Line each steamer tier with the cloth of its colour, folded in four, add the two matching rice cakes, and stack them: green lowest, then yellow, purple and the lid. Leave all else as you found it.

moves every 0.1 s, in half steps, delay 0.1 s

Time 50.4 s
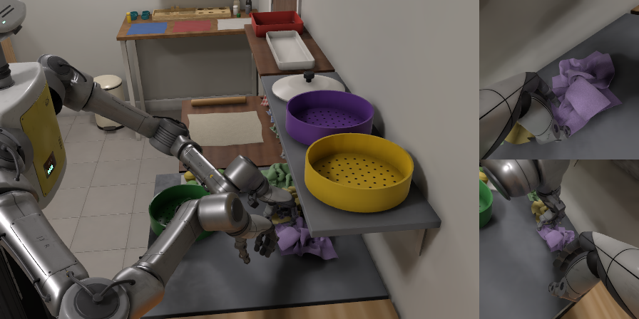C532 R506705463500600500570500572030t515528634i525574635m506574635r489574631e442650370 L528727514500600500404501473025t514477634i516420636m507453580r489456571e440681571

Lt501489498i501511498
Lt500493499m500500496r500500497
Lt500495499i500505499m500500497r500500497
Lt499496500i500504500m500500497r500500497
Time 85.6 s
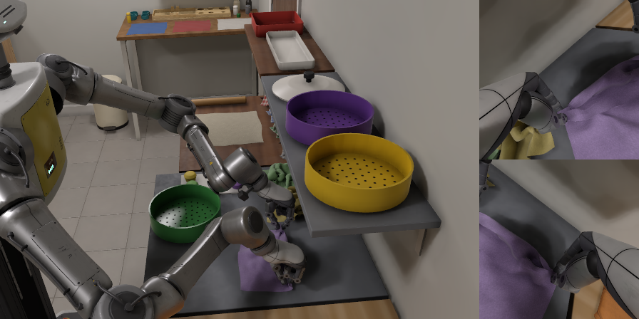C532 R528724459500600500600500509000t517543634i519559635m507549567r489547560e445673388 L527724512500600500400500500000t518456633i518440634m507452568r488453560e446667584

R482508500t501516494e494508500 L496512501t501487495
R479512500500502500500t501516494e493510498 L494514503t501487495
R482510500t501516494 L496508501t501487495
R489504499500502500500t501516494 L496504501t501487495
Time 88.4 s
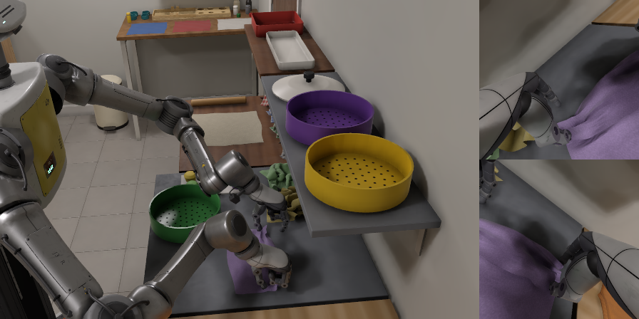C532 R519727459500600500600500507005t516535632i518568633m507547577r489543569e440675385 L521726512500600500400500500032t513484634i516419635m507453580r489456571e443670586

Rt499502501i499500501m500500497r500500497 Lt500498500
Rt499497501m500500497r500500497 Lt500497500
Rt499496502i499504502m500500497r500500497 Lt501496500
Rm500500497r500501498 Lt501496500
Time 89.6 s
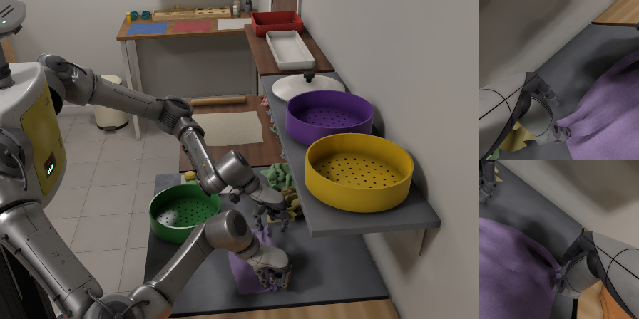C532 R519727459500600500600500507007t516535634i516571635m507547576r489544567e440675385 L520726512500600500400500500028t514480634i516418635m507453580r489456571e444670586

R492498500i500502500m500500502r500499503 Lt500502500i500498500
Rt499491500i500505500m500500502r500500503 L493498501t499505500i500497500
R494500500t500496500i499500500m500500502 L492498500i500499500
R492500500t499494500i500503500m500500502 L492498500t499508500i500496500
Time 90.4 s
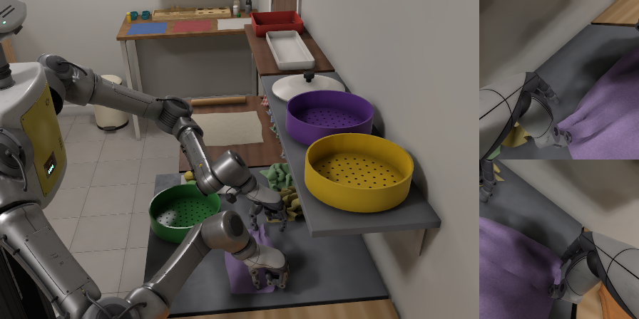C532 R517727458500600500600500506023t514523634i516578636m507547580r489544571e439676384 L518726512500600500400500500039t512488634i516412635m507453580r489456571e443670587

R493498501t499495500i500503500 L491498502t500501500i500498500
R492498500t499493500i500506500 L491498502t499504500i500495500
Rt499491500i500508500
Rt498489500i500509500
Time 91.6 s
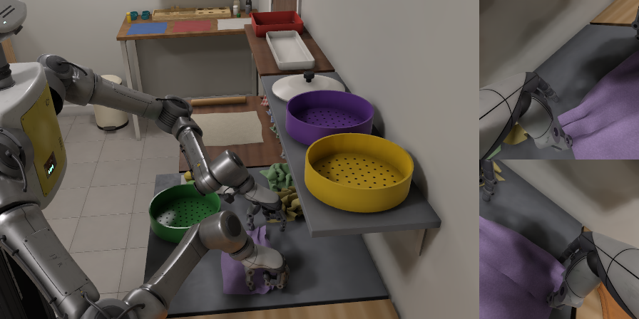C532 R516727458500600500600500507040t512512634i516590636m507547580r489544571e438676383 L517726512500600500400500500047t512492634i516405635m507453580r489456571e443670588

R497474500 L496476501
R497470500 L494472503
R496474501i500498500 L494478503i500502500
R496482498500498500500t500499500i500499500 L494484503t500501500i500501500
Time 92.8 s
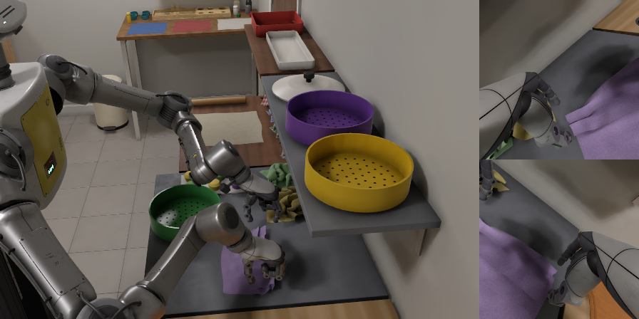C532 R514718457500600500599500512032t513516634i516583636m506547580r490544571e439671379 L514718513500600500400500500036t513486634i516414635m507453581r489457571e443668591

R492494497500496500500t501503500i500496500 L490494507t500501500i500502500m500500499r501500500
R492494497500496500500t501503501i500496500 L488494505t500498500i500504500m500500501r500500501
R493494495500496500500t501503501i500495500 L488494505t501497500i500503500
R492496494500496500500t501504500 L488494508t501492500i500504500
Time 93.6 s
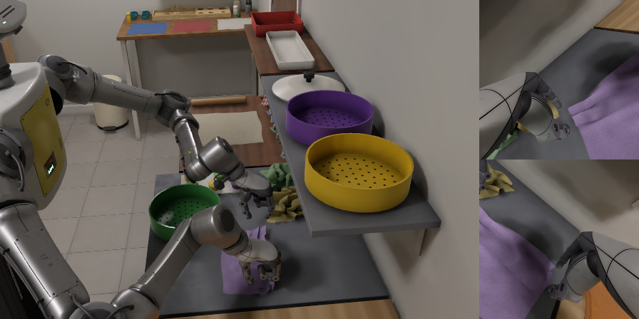C532 R511717454500600500598500518020t514525634i517575636m506547580r490544571e436669375 L510717516500600500400500499019t515474634i516424635m507453580r489456572e441668594

Rt501507498i501492498m501500499r500500499 Lt500497499i501504499m500500499r500500499
Rt500501500i500499500m500501500r499500500 Lt500501500i500501500m499500500
L499498501t500499500i500501500m499500500
Rr500500501 Lt500494499i500507499m500500498r500500498
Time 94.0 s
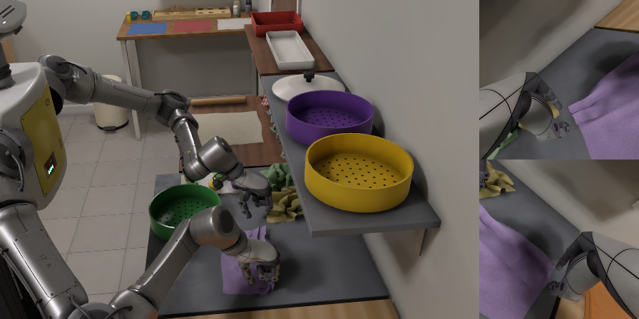C532 R511717454500600500598500518014t515529633i517571635m507547579r489544571e436669375 L510717516500600500400500499016t515473634i517427635m506453580r489456571e440668595

Rm500500501 Lt500500501i499500500m501500500r500500501
R486500502i500501500e500496497 L487500498500502500500i499498500
R464504502500502500500 L469506493500504500500t499504501r500500501e494504505
R449508503t500499500i500501500 L455510489500506500500t500503500i500497501e490508507
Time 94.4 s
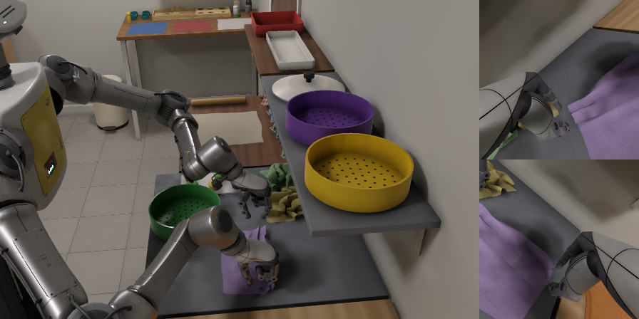C532 R510717454500600500598500518017t515527634i517574636m507547580r489544572e436669374 L508717516500600500400500500016t515472634i516427635m507453580r489456572e440668595

R446512506500504500500 L452510489500506500500e488512505
R454512506i500501500 L458510489500506500500t500502500i500498500e490514504
R462514505499504501500t500499500 L465514491500506500500e490512504
R469512504t500499500i500502500 L472514493500506500500t500502500i500498500
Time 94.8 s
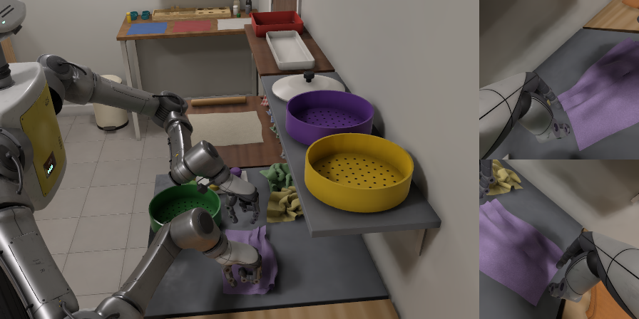C532 R500720455501600500599499516018t515526634i517575636m507547580r489544572e431672372 L499720513500600500400500504019t514474634i516425636m507453580r489456571e438671596

R474512504500504500500i499501500 L479512495500506500500
R484512503 L485512498
R490514504 L490512498
R494514503 L494514497
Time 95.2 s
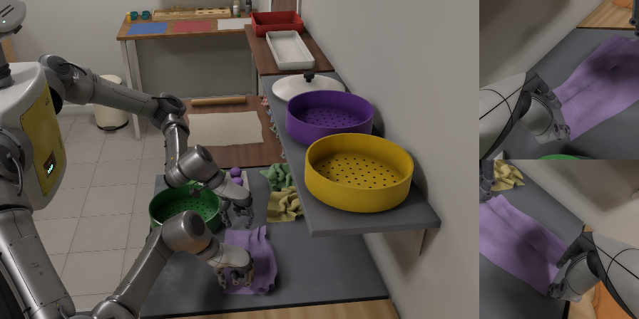C532 R495723455501600500599499513019t514526634i516576636m507547580r489544572e428674373 L496723512500600500400500507022t514476634i516423636m507453580r489456571e436673597

R497514503 L496514498
R497512503 L497512500
R497514503 L497512500
R496510501 L497510500
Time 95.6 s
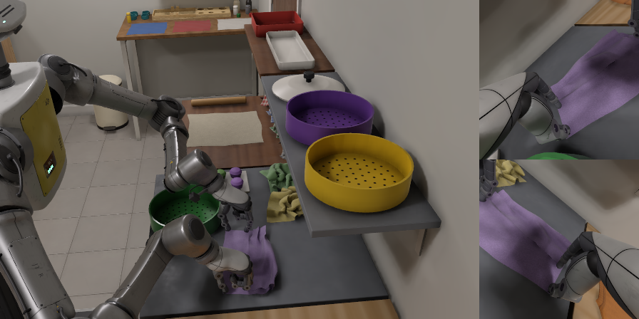C532 R495726456500600500599500514019t514526634i516576636m507547580r489544572e427676373 L495726512500600500400500507022t514476634i516423636m507453580r489456571e435674596

hold
hold
Rt500499500
R499504501 Li500499500
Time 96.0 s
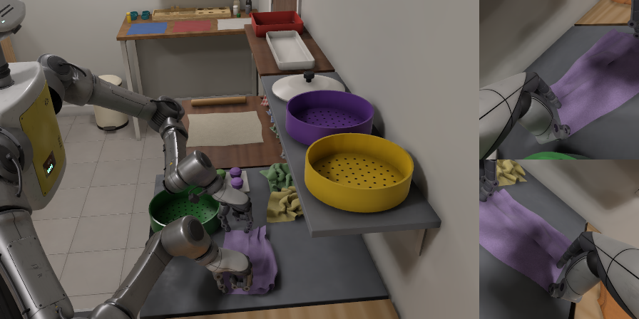C532 R495727456501600500599499514019t515526634i516576636m507547580r489544572e427677373 L495727512501600500400501507022t514476634i516423636m507453580r489456571e435675596

Rt500501500i500499499 Lt500498500i500502500
Rt500501500i500498499
Rt500505499i501494499m500500499r500500499 Lt501493499i501506499m500500499r500500499
Rt500509498i501490498m500500496r500500497 Lt501489498i501511498m500500496r500500497
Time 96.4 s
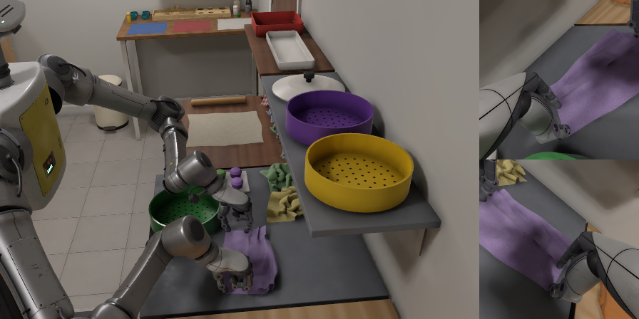C532 R495727456500600500599500514018t515526634i516574635m507547580r489544572e427677374 L495727512501600500400501507021t514475634i516423636m507453580r489456571e435675596

Rt500509498 Lt501491498i501509498
Rt500507499m500500496r500500497 Lt500493499i500507499m500500496r500500497
Rt499504500i500497500m500500497r500500497 Lt500495499m500500497r500500497
Rt499503500m500500497r500500497 Lt499496499i500504499m500500497r500500497
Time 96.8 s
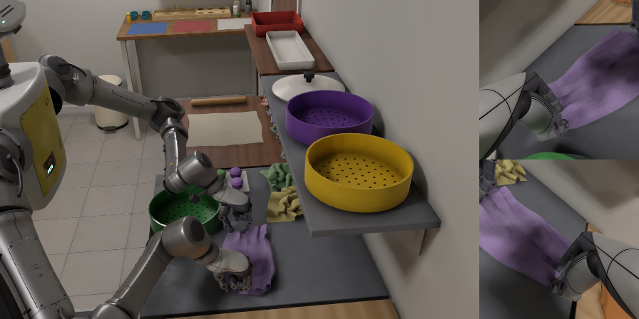C532 R495727456500600500599500514005t516535632i517565633m507547576r489544568e427677374 L495727512500600500400500507006t516466633i517433634m507453575r489456568e435675596

Rt499503500i500497500m500500497r500500497 Lt500496499i501504499m500500497r500500497
Rt499504499i500496499m500500497r500500497 Lt500497500m500500497r500499497
Rt499504499i500496499m500500497r500501497 Lt499497500i500502500m500500497r500499497
Rt499503500m500500497r500501497 Lt500498500i500502500m500500497r500499497
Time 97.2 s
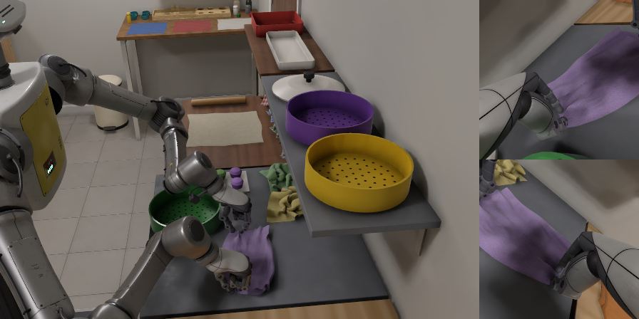C532 R495727456500600500599500514000t517538632i518562633m507547572r489544564e427677374 L495727512500600500400500507000t517462632i518437633m507453571r489456564e435675596

Rt499502500i500498500m500501497r500501497 Lt500497500i500502500m500499498
Rt499502500 Lt499497500i500502500m500499498r500499498
Rt499502500i500498500m500501498r500501498 Lt499497500i500502500
Rt499502500m500501499r499502499 Lt499497500i500503500m500499499r500499499
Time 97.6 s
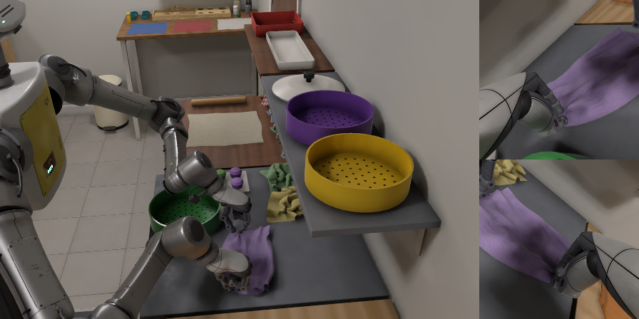C532 R495727456500600500599500514000t517541632i518560633m507548568r489545561e427677374 L495727512500600500400500507000t517460632i518439633m507452568r489454561e435675596

Rt499502500i500498500 Lt499497499
Rt499503500i500497500 Lt500497499i501504499
Rt499503499 Lt500496499
Rt500504499i501496499 Lt500496499
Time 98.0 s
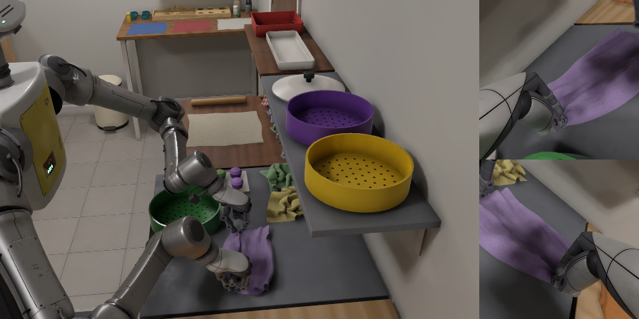C532 R495727456500600500599500514000t517541633i518559634m507549568r488547560e427677374 L495727512500600500400500507000t517458632i518441633m507451568r489454560e435675596

Rt500505499i501495499 Lt500497499
Rt500505499 Lt500497499
Rt500505499 Lt500497499i500504499
Rt500505498i501495498 Lt500497499
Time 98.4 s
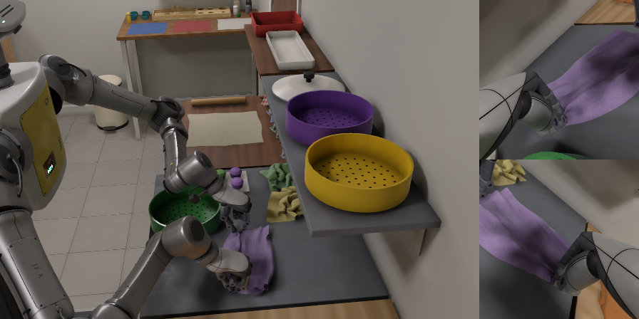C532 R495727456500600500599500514000t517542633i518558634m507549568r488547560e427677374 L495727512500600500400500507000t517458632i518441633m507451568r489454560e435675596

Rt500506498 Lt499497499
R497500500t500509497i501492497 Lt500493498i501507498
R499494501t500509497i501491497 L500496500t500492498
R501490501t500509497 L500490500t500492497i501508497
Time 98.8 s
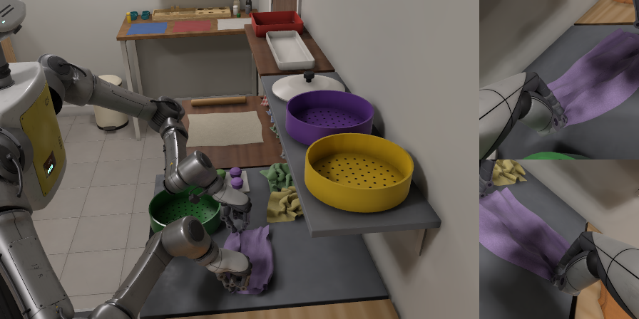C532 R495727456500600500599500514000t517542633i518558634m507549568r488547560e427677373 L495727512500600500400500507000t517458632i518441634m507451568r489454560e435675596

R503486503t500509497 L500488500t500492497
R503484503t500510497 L500486500t500492498i501509497
R503484503t500510497 L503484500t500492498
R507484505t500510497i501491497 L504484499t500492498
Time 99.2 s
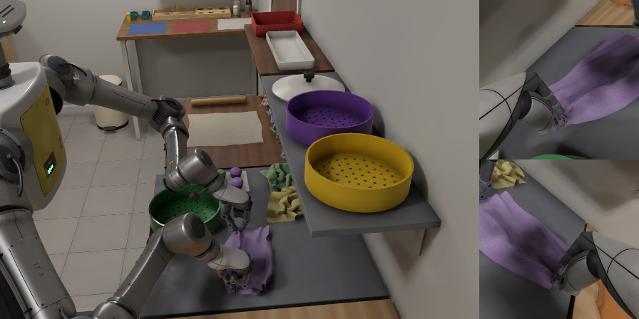C532 R496725456500600500599500514000t517542633i518557634m507549568r488547560e428676374 L496725511500600500400500507000t518457632i518441634m507451568r489454560e435674596

R510484505t500510497 L504486499t501491497i502510497
R512484505t501510496 L504484499t501491497
R514484504t501511496i502490496 L506484500t501491497i502510496
R511486503t501511496 L504486499t501490497i502511496
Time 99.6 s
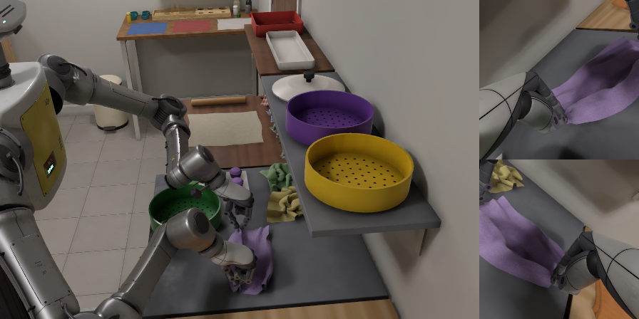C532 R498722457500600500599500514000t517542633i518557634m507549568r488547560e430675374 L497722511500600500400500507000t517457633i518442635m507451568r489454560e437673596

R506492503t501511496 Lt500490497
Rt501511496 L499496501t500490497
Rt501511496 Lt500490497e504492502
Rt501511496 Lt500490496
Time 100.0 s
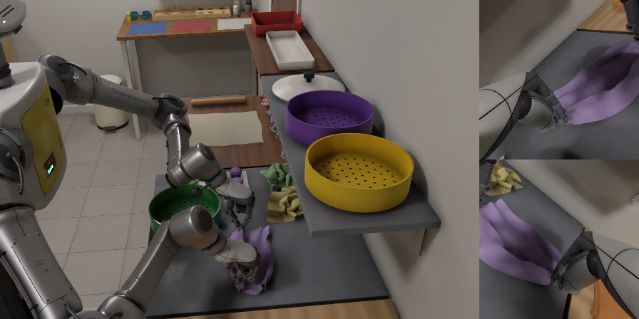C532 R500721457500600500599500514000t517542633i518557634m507549568r488547560e431674375 L498721511500600500400500507000t518456633i519441635m507451568r489454560e437672595

Rt501511496 Lt500489496i501512495
Rt501511496 Lt500489496
Rt501511496 Lt501489496
Rt501511496 Lt501489496
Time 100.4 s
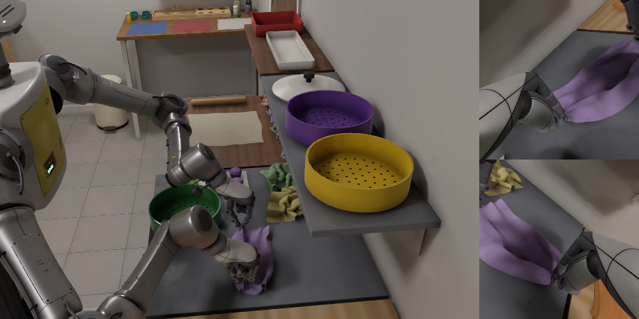C532 R500721457500600500599500514000t517542633i518557634m507549568r488547560e431674375 L498721511500600500400500507000t517456633i518441635m507451568r489454560e438671596

Rt501511496 Lt501489496
R500496500t501511496 L499496501t501489496
R508484500500498500500t501511496 L504484502500498500500t501489496
R516472499t501511496 L510472499500496500500t501489496
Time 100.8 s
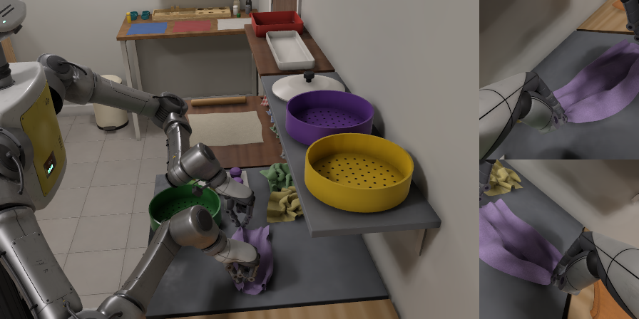C532 R500720457500600500599500514000t517542633i518557634m507549568r488547560e431674375 L498720511500600500400500507000t517456633i518441635m507451568r489454560e438671596

R517464501500496500500t501511496 L511466498500494500500t501489496
R517462501t501511496 L510464499500494500500t501489496
R515460502500496500500t501511496 L508460500500494500500t501489496
R513458502500496500500t501511496e523470498 L506458500500494500500t501489496
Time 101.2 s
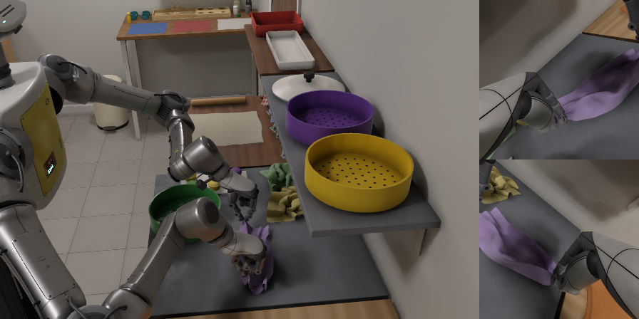C532 R504713457500600500599500516000t517542633i518557634m507549568r488547560e434670375 L501713511500600500400500503000t517456633i518441635m507451568r489454560e440669594

R507458499500496500500t501511496 L503458500500494500500t501489496
R504458499t501511496 L501458499500494500500t501489496
R501456499500498500500t501511496 L499456499t501489496e516474497
R499452499t501511496 L496454498t501489496
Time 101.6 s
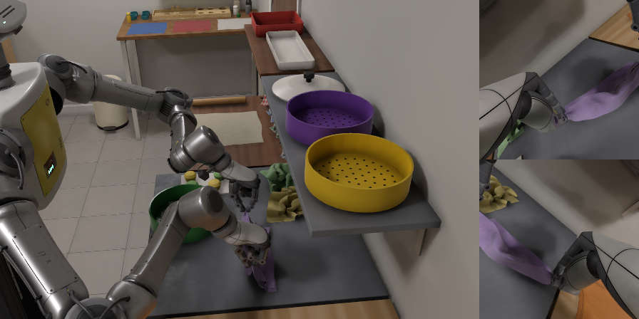C532 R506705457500600500598500518000t517542633i518557634m507549568r488547560e438665373 L502705510500600500400500499000t517456633i518441635m507451568r489454560e443665593

R496448498t501511496 L494450500t501489496
R494446500t501511496 L493448498t501489496
R494446500t501511496 L492446497t501489496
R496448498t501511496 L492448497t501489496
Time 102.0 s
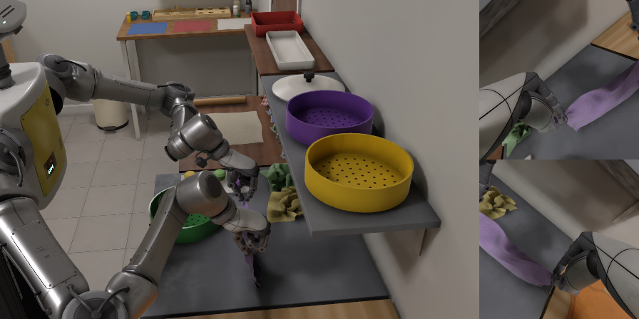C532 R505695456500600500598500519000t517542633i518557634m507549568r488547560e440659372 L501695510500600500400500499000t517456633i518441635m507451568r489454560e446660593

R496452498t501511496 L490452498t501489496
R493456498t501511496 L489456499t501489496
R492460500t501511496 L489460499t501489496e510476499
R489464499t501511496 L487464498t501489496
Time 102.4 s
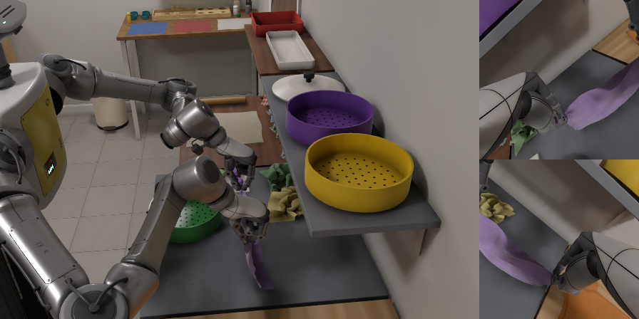C532 R505685455500600500598500519000t517542633i518557634m507549568r488547560e442654371 L499685509500600500400500499000t517456633i518441635m507451568r489454560e448656592

R486466499t501511496 L486466499t501489496
R483466499t501511496 L483468499t501489496
R480468499t501511496 L480468499t501489496
R480470499t501511496 L479470498t501489496
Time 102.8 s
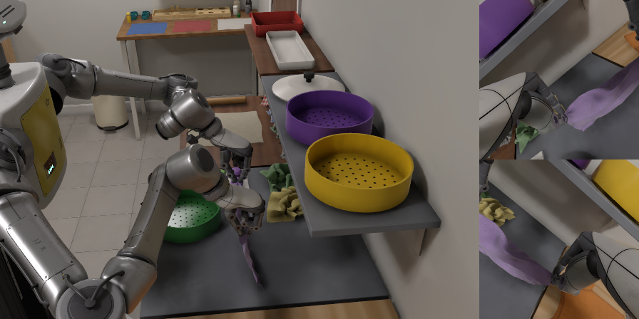C532 R502678455500600500598500519000t517542633i518557634m507549568r488547560e442650370 L496678509500600500400500499000t517456633i518441635m507451568r489454560e449652592

R477474499t501511496 L476474497t501489496
R475476499t501511496e499480493 L476476497t501489496e508470506
R472478499t501511496 L475478499t501489496e509452513
R473480497t501511496 L476480500t501489496e508450515
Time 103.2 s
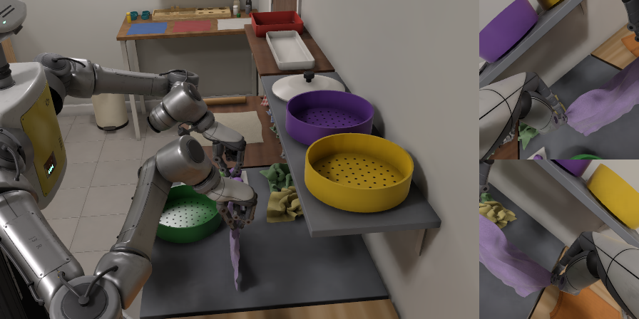C532 R498673454500600500598500519000t517542633i518557634m507549568r488547560e442646368 L492673508500600500400500499000t517456633i518441635m507451568r489454560e451648592

R482488500t501511496 L482488500t501489496e504470510
Rt501511496 Lt501489496
Rt501511496 Lt501489496
Rt501511496 Lt501489496
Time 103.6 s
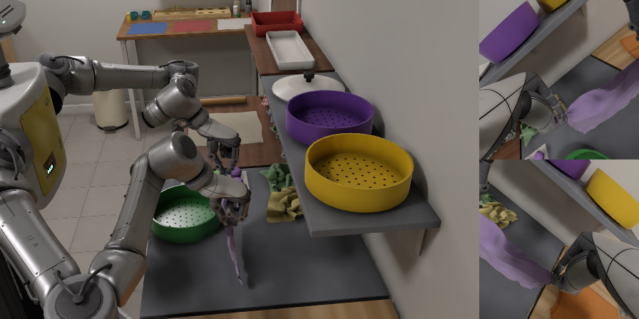C532 R495671454500600500598500519000t517542633i518557634m507549568r488547560e441644367 L489671508500600500400500499000t517456633i518441635m507451568r489454560e452641594

Rt501511496 Lt501489496
Rt501511496 Lt501489496
R496496501t501511496 Lt501489496
R496496501t501511496 Lt501489496
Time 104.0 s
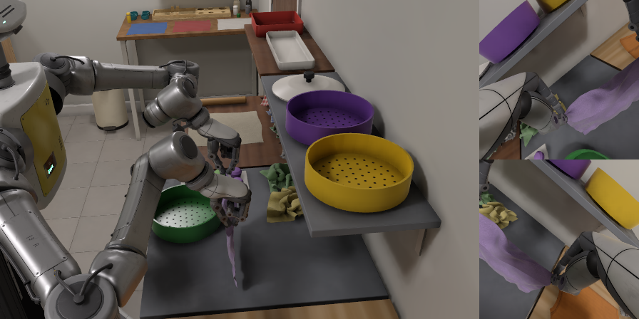C532 R495671454500600500598500519000t517542633i518557634m507549568r488547560e441644367 L489671508500600500400500499000t517456633i518441635m507451568r489454560e452641594

Rt501511496 L499498501t501489496
Rt501511496 Lt501489496
Rt501511496 Lt501489496
Rt501511496 Lt501489496
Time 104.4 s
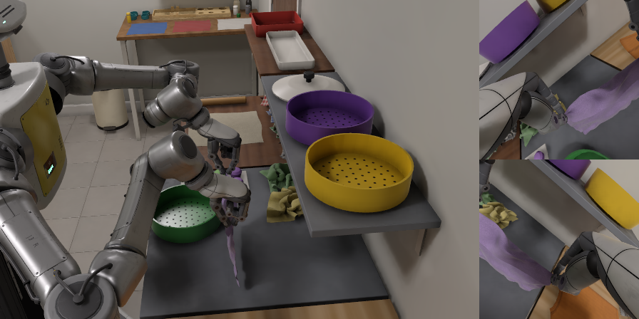C532 R495671454500600500598500519000t517542633i518557634m507549568r488547560e441644367 L489671507500600500400500499000t517456633i518441635m507451568r489454560e452641594

Rt501511496 Lt501489496
Rt501511496 Lt501489496
R493500501t501511496 L493500501t501489496
R484504501t501511496 L484506501t501489496e500494503
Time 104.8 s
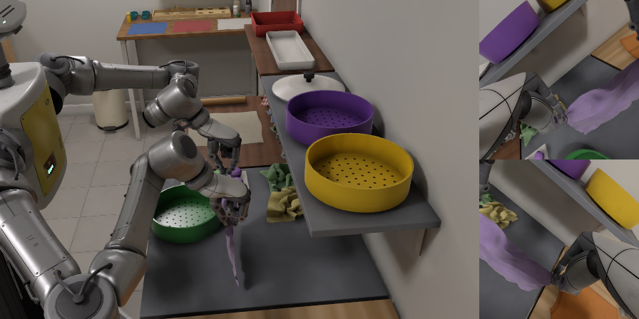C532 R495671454500600500598500519000t517542633i518557634m507549568r488547560e441644367 L489671507500600500400500499000t517456633i518441635m507451568r489454560e452641594

R479508500t501511496 L479510500t501489496e500488506
R479512500t501511496 L479510500t501489496e500486506
R482512500t501511496 L483510499t501489496e500492506
R489514499t501511496 L490512501t501489496
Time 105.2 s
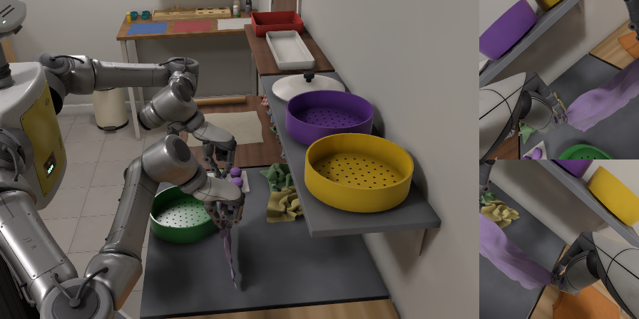C532 R491674454500600500598500519000t517542633i518557634m507549568r488547560e440645366 L486674507500600500400500499000t517456633i518441635m507451568r489454560e452639595

R496514501t501511496 L494514503t501489496
R500514503t501511496 L499514501t501489496
R503514503t501511496 L503516503t501489496
R506516503t501511496 L506516503t501489496
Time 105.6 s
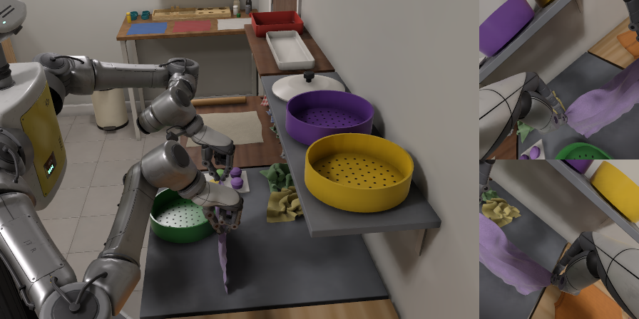C532 R491677454500600500598500519000t517542633i518557634m507549568r488547560e438647366 L485677507500600500400500499000t517456633i518441635m507451568r489454560e451640595

R508516503t501511496 L508518503t501489496
R511518503t501511496 L511518503t501489496
R513518502t501511496 L514518504t501489496
R515520502t501511496 L515520502t501489496
